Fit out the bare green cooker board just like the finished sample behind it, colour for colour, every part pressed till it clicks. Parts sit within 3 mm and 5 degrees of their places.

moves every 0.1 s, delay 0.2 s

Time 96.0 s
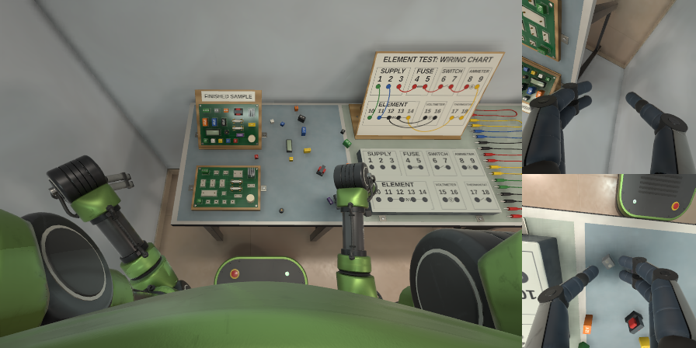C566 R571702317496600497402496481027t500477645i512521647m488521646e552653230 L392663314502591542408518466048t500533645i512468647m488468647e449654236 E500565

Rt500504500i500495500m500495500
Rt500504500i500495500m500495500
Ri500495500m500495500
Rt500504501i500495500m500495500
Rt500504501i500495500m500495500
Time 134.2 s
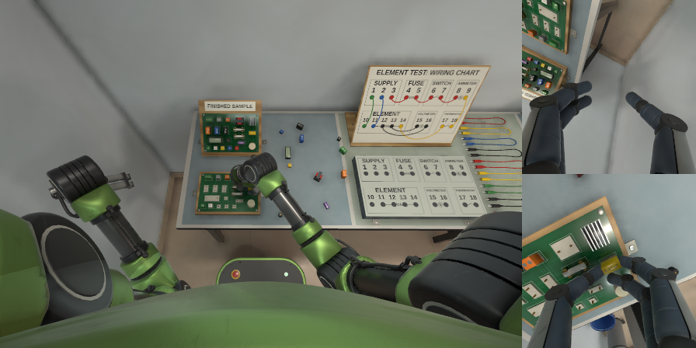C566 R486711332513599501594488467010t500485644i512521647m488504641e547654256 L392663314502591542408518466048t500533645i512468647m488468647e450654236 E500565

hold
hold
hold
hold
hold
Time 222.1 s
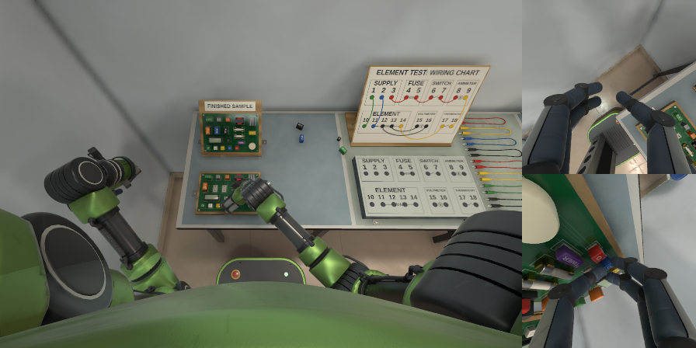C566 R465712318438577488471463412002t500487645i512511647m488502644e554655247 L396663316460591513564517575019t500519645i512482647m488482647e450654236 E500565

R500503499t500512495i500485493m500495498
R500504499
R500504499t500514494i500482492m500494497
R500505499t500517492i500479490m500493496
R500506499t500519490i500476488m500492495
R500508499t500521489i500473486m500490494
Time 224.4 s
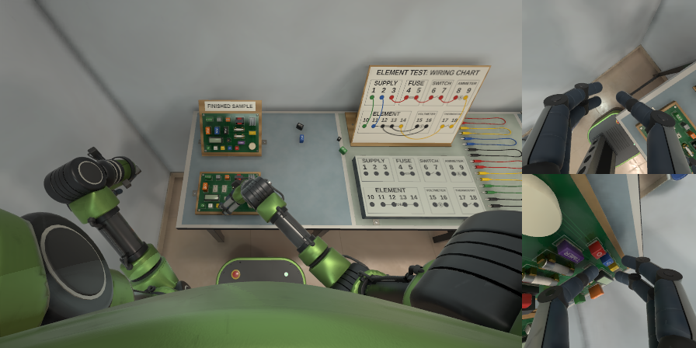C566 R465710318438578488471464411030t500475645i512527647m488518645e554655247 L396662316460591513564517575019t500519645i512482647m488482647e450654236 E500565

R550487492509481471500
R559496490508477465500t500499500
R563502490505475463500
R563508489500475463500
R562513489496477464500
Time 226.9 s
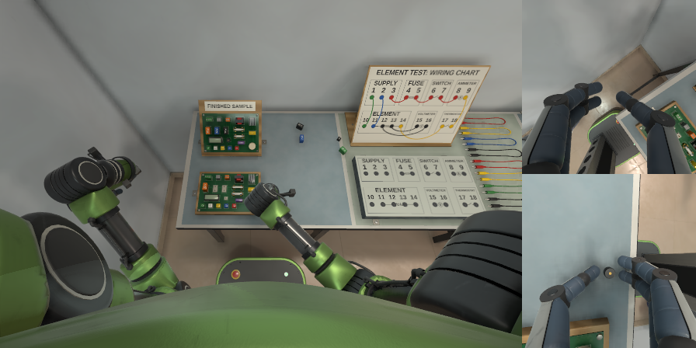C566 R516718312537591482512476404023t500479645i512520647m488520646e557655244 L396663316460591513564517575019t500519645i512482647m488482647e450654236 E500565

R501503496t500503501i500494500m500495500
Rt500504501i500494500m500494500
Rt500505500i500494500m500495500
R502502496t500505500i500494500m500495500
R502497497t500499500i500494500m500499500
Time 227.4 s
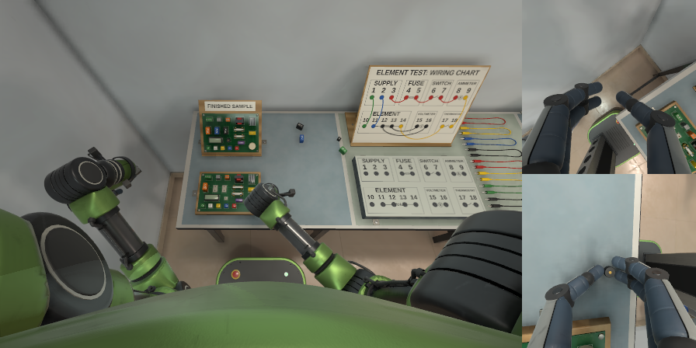C566 R516718312537591482512476404011t500485645i512512647m488514647e557655244 L396663316460591513564517575019t500519645i512482647m488482647e450654236 E500565

R500489498499501500500t500506497i500495497m500493497
R491480502500503501500t500513494i500492495m500488495
R479474506501506501500t500512495i500495496m500490495
R463473511501510502500t500507497i500499499m500491496
R450474515502514502500t500505498m500489496
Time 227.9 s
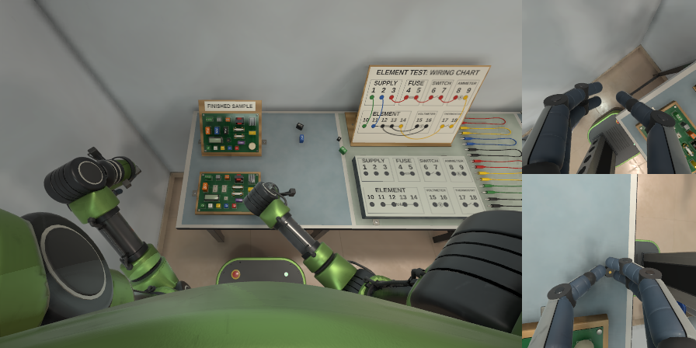C566 R515714312537591481511476404003t500488645i512503645m488513647e557655244 L396662316460591513564517575019t500519645i512482647m488482647e450654236 E500565

R440480518501517502500
R435487519501518501500
R433495520500518500500
R434503519499517500500t500506498
R442509515498514500500t500508497i500498500m500487495
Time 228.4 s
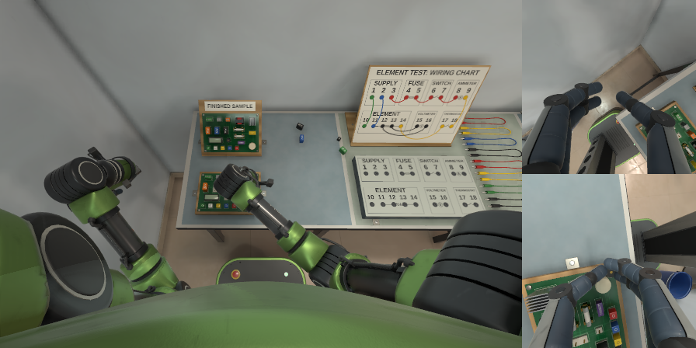C566 R492705318530592476491478403001t500489644i512502643m488514647e540653259 L396663316460591513564517575019t500519645i512482647m488482647e450654236 E500565

R454513511497511499500t500510496i500497499m500485494
R469512507498507499500t500512495i500495498m500484494
R480510504499505500500t500513494i500495498m500483493
Rt500515493i500494497m500481492
R497502500500501501500t500509496i500499499m500485493
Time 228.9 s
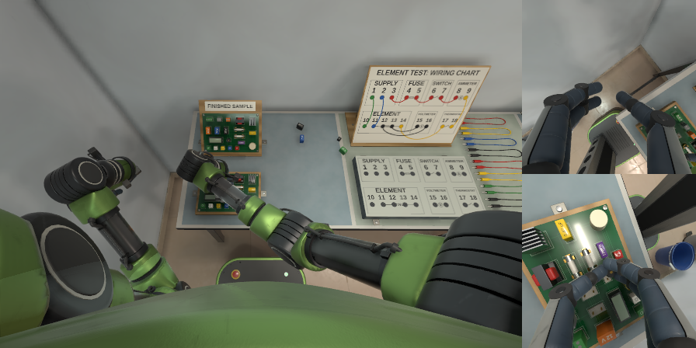C566 R468709325526591467470475408000t500490644i512500643m488513647e517643275 L397663316460591513564517575019t500519645i512482647m488482647e451654235 E500565

Rt500504499i500503502m500488496
hold
Ri500502501
Rm500489496
hold
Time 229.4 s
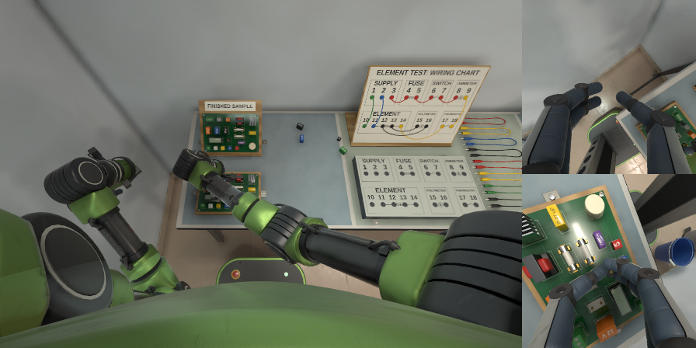C566 R465710325525591466468475409001t500489645i512501644m488513647e514641277 L397663316460591513564517575019t500519645i512482647m488482647e450654235 E500565

hold
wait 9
R500500501499500499500
R499501503497500498500
hold
R500502501
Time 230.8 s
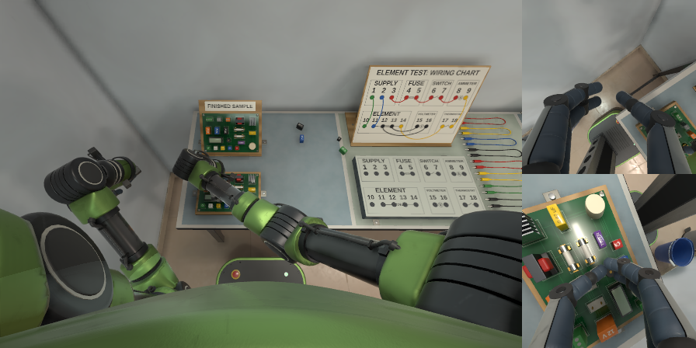C566 R465711326525590466468474409001t500489645i512501644m488513647e513640277 L397663316460591513564517575019t500519645i512482647m488482647e450654235 E500565

R501503499500500499500
R501504499
hold
R501501499
hold
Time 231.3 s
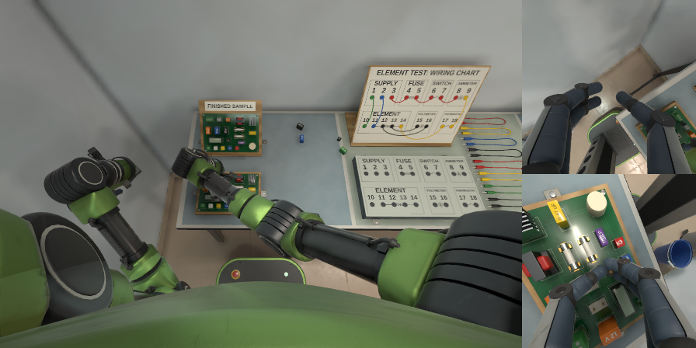C566 R464712326527589464468473409001t500489645i512501644m488513647e511638279 L397663316460591513564517575019t500519645i512482647m488482647e450654235 E500565

hold
R501500499
Rt500507497i500499499m500487494
R501502499t500511495i500496498m500485493
R501504499m500484493
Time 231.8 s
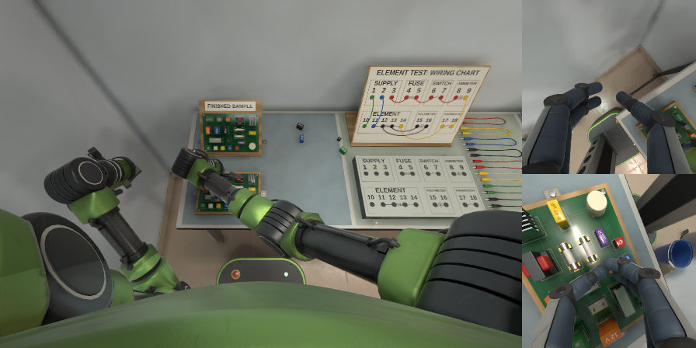C566 R464712326527589464468473409001t500489645i512501644m488513647e511638280 L397663316460591513564517575019t500519645i512482647m488482647e450654235 E500565

R501504499t500513494i500495498m500482492
R501505499t500515493i500493497m500479491
R501506499t500518491i500492495m500477489
R501507499t500520489i500490494m500474487
R502508498t500522488i500489493m500472485
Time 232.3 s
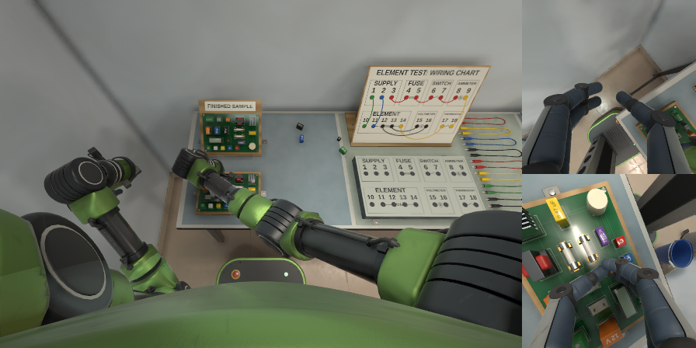C566 R464713327527589464468473409000t500490644i512498643m488513647e510638280 L397663316460591513564517575019t500519645i512482647m488482647e450654236 E500565

R502510498t500524487i500487493m500469484
Rt500523488i500488493
Rt500520489
Rt500522486m500473487
Rt500520488i500494496m500475488
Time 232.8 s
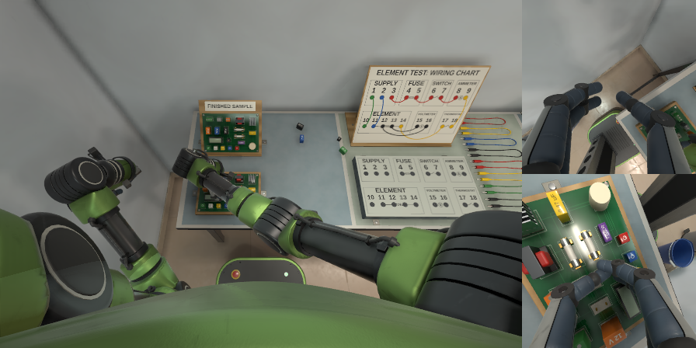C566 R464714327527589464468473409000t500495641i512492640m488512646e510637281 L397663316460591513564517575019t500519645i512482647m488482647e450654235 E500565

Rt500516491i500497498m500478490
Rt500512494i500499500m500481492 L501499499
R503507496t500508496i500502501m500484494
R502507498t500505499i500505503m500487496
Rt500501501i500508504m500490498
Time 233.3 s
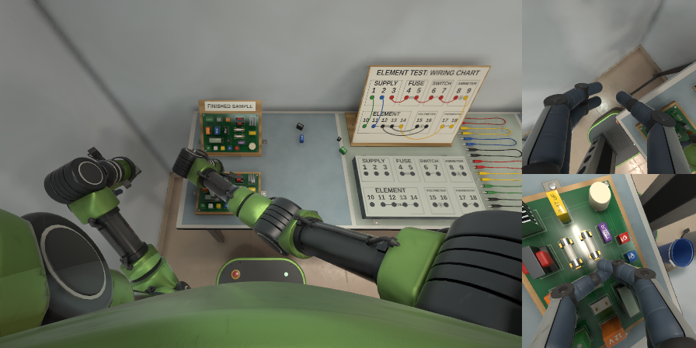C566 R464714327527589464468473409000t500495641i512493640m488513646e510637281 L397663316460591513564517575019t500519645i512482647m488482647e450654235 E500565

hold
Rm500490497
Rt500503499i500506503m500489497
Rt500504498i500505502m500488496
Rt500505498i500504502
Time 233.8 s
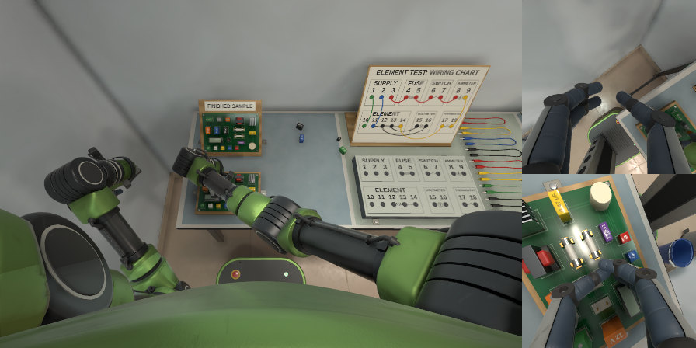C566 R463714328527589464468473409000t500494642i512495641m488514647e509636282 L397663316460591513564517575019t500519645i512482647m488482647e450654236 E500565

Rm500487496
R502507497t500506498i500503502m500486496
R501507498t500506497
Rt500507497i500502501m500485495
R501507498t500507496i500501501m500484494
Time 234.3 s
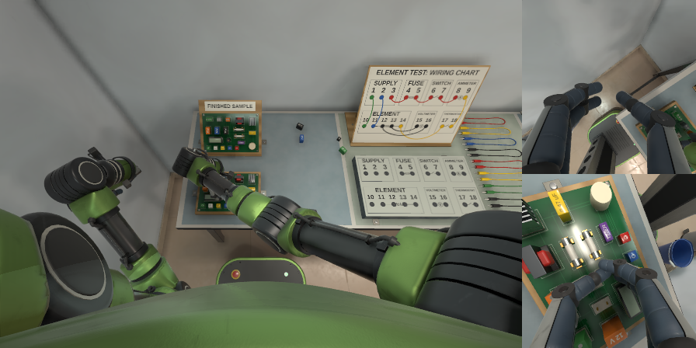C566 R463714328527589464468473409000t500495642i512495641m488514647e509636282 L397663316460591513564517575019t500519645i512482647m488482647e450654236 E500565

Rt500503499i500504502m500487496
Rt500499501i500507504m500490498
Rt500497502i500509505m500492499
R501507498501500500500
hold
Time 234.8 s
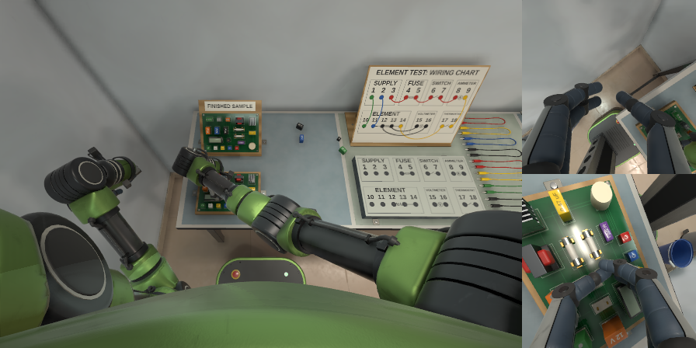C566 R463714328527589463468472409000t500495642i512495641m488514647e508636282 L396662316460591513564517575019t500519645i512482647m488482647e450654236 E500565

Ri500508504
R501507497
R503507496
R504507494
hold
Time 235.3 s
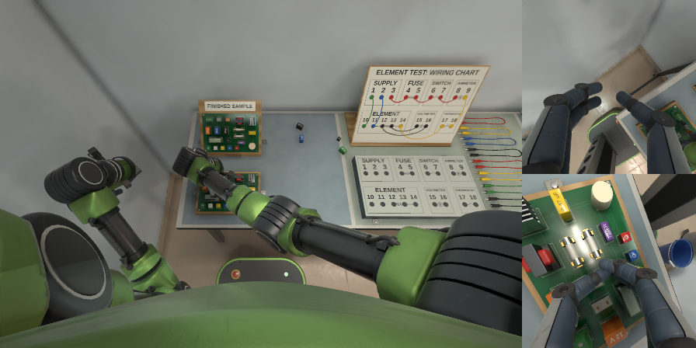C566 R463714328527589464469472409000t500495643i512495641m488514647e508636282 L396662316460591513564517575019t500519645i512482647m488482647e450654236 E500565

Rm500492498
Rt500500501i500508504m500492498
Rt500501500m500491498
Ri500507504
Rt500502499m500490498
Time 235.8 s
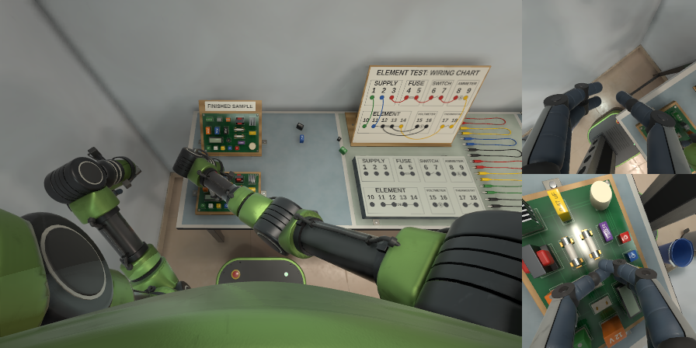C566 R464714328526590464468473409000t500494643i512495641m488513646e510637281 L397663316460591513564517575019t500519645i512482647m488482647e450654236 E500565

Rt500503498i500505503m500489497
Rt500504498m500488497
R504507497t500505498i500504503
R504507499
hold
Ri500504502m500487496
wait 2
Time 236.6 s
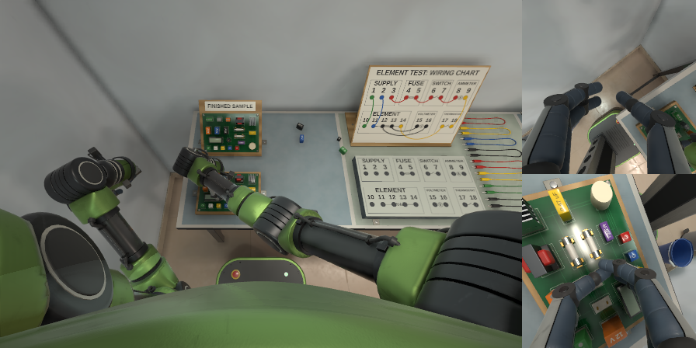C566 R464714328526589464469472409000t500495643i512495641m488514647e509637282 L397663316460591513564517575019t500519645i512482647m488482647e450654236 E500565

R502507496
R501507494
hold
hold
hold
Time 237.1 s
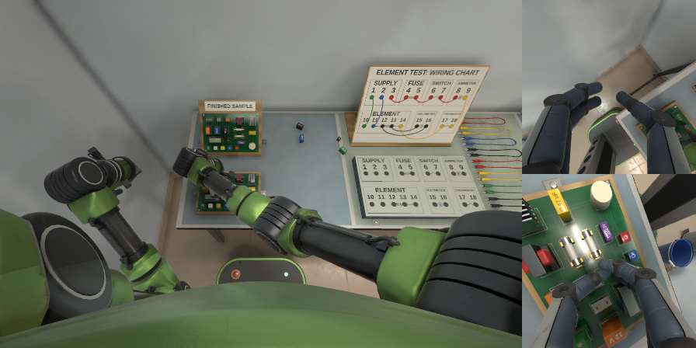C566 R463714328526589464469472409000t500495643i512494641m488513646e509637282 L397662316460591513564517575019t500519645i512482647m488482647e450654236 E500565

hold
R501503497t500503499i500506503m500489497
R501500499500500500500t500495501i500515505m500497499
R501497499t500486503i500524506m500506500
R502495499t500483503i500525506m500509500
R501492498t500484503i500526506m500509500
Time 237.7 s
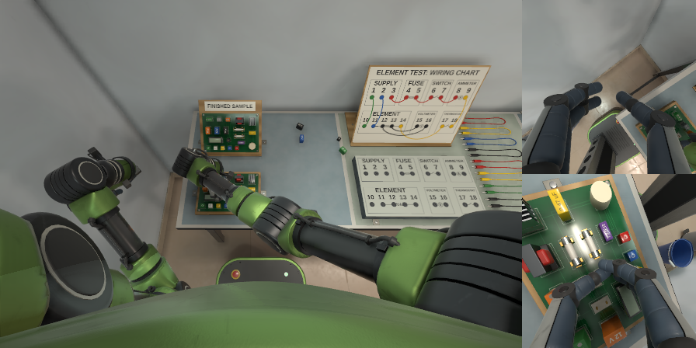C566 R463714328526589464469472409000t500494643i512495641m488513647e509637281 L397662316460591513564517575019t500519645i512482647m488482647e450654236 E500565

R501490497t500491501i500524506m500508500
R500485497i500525505
R500481499i500509501m500501500
R501478499i500501500m500498500
R501479500i500496500
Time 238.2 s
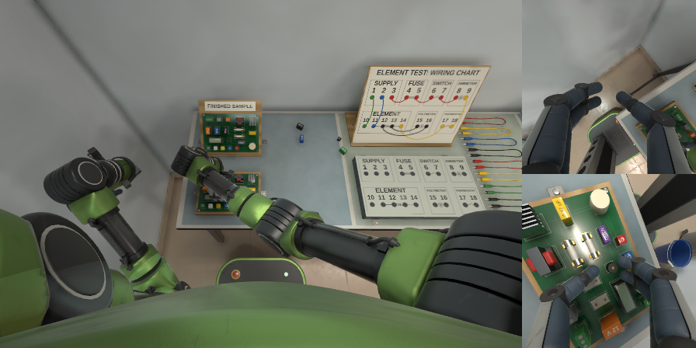C566 R464710327526589464469473409029t500477646i512523647m488524647e511638280 L397662316460591513564517575019t500519645i512482647m488482647e450654235 E500565

R501485499i500496500
hold
R501498499
hold
hold
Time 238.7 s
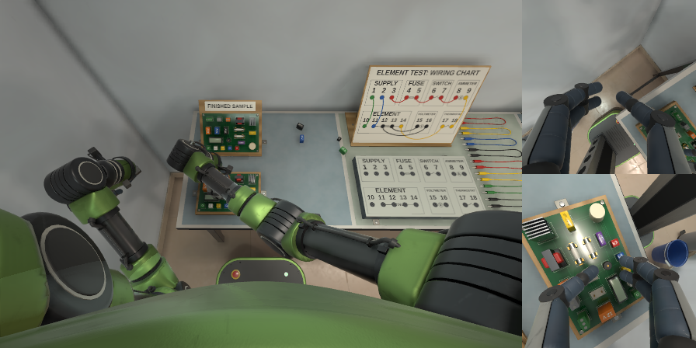C566 R464703327526589464469473409029t500476646i512523647m488522647e512639279 L397662316460591513564517575019t500519645i512482647m488482647e450654235 E500565

hold
R500501495503501506500i500501500m500501500
R500502489507503512500
R500504482510505519500
R500504479512507522500
R500504482510506520500
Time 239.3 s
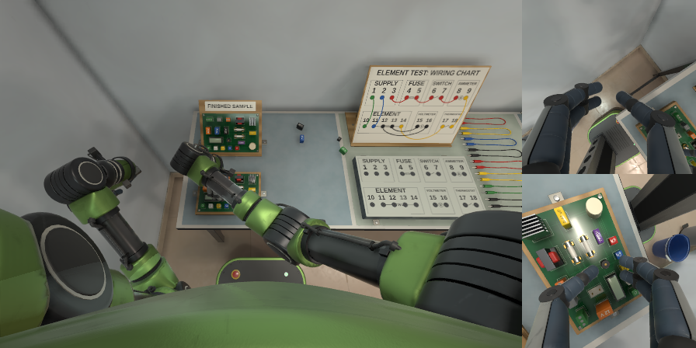C566 R463704325517593468469474408029t500476646i512523647m488523647e516642276 L397663316460591513564517575019t500519645i512482647m488482647e451654235 E500565

R500503487506504514500
R500502493503502508500
hold
hold
hold
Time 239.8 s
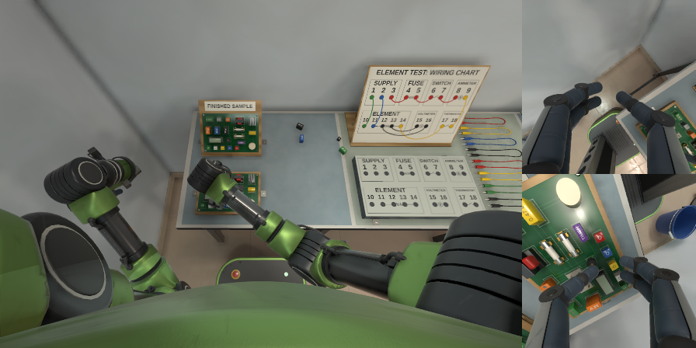C566 R462705320493597479469477408029t500476646i512523647m488523647e530650265 L396662316460591513564517575019t500519645i512482647m488482647e450654236 E500565

hold
R501499499
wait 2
R501501499
R501503499
R501505499
R501506499
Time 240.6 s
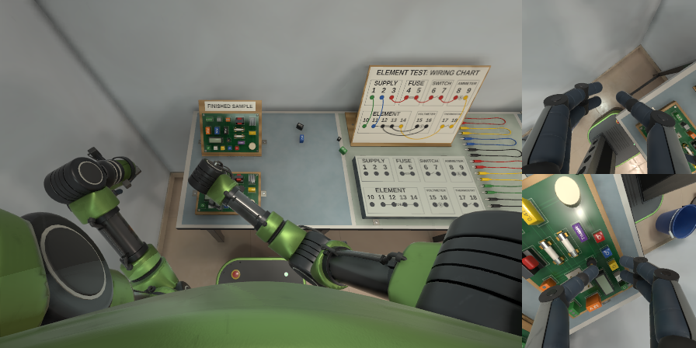C566 R462705320492597479469477408029t500476646i512523647m488523647e530650264 L397663316460591513564517575019t500519645i512482647m488482647e450654236 E500565

R501506499
R501506499
R501506499
R501506499
R501507499t500499500
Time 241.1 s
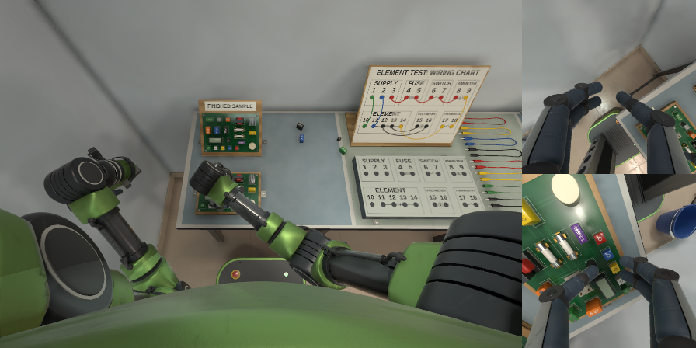C566 R462708320493597479469477408029t500476646i512523647m488523647e530650264 L397663316460591513564517575019t500519645i512482647m488482647e450654236 E500565

R501509499
R501510498t500497501
R501511498t500495502
R501512497t500493503
Rt500492503
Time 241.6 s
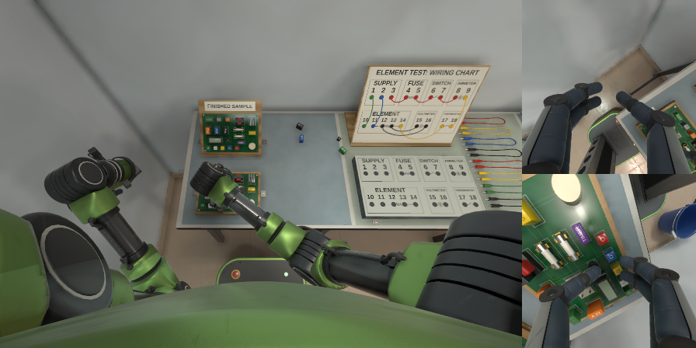C566 R462710321492598480468478408025t500480644i512523647m488523647e530650265 L396663316460591513564517575019t500519645i512482647m488482647e450654236 E500565

R500500500500500500500t500490504
Rt500488505
R500500500t500488504
Rt500489503
Rt500489503
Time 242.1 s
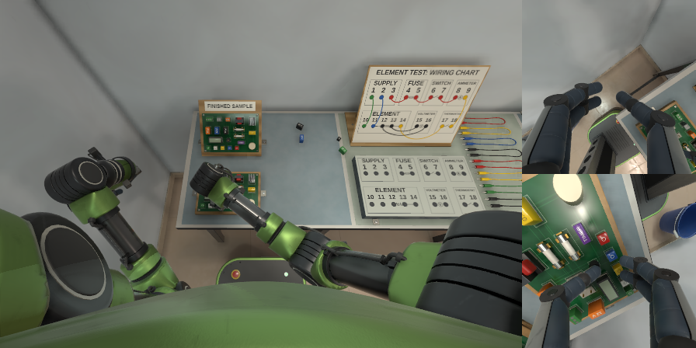C566 R462709321493598481468479408026t500480644i512523647m488523647e530650265 L397663316460591513564517575019t500519645i512482647m488482647e450654236 E500565

Rt500489503
R501501500t500484502i500504500m500504500
R501496500t500476501i500510500m500510500
R503489502t500475500
R509480507500500499500t500484499
R517474515501501498500t500504499
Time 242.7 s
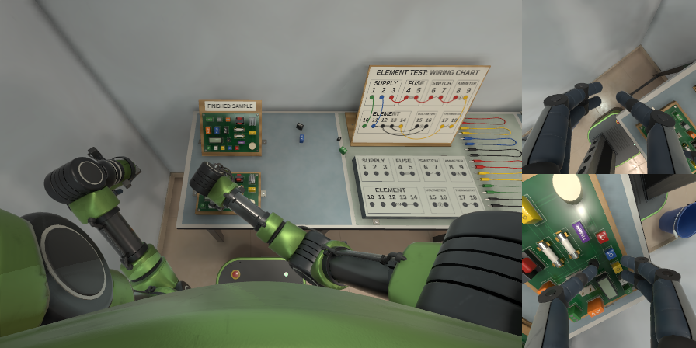C566 R462709321492598481468479408039t500470647i512526647m488526647e530650265 L397662316460591513564517575019t500519645i512482647m488482647e450654236 E500565

R529476527502501497500t500510499
R540482537503502496500t500510500
R547489545503502495500t500506500
R551495548503502494500t500503500
R552499549503502494500
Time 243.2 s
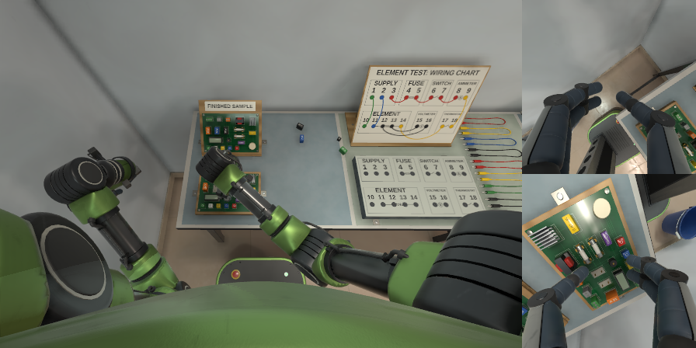C566 R471700330495598482466482408052t500463646i512533647m488533647e532650267 L397662316460591513564517575019t500519645i512482647m488482647e450654236 E500565

R552502548504501494500
R552503548504501494500
R552505548504501494500
R552506549504500494500
R551508548504500494500
